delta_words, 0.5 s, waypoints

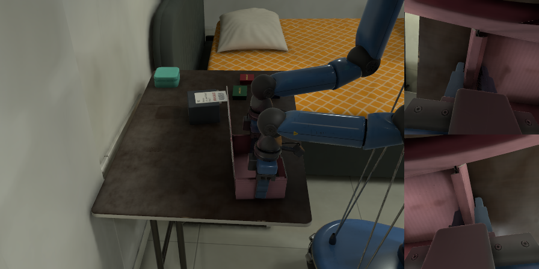R 130 811 1088, -10 99 0, 2 0 100, 14. L 127 802 885, -10 99 0, 2 0 100, 27. Camera 828, -3 57 82, 100 4 0

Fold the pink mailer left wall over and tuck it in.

R down 2 near 1 tipaway 0 close 2 L down 1 near 5 tipnear 1 close 27
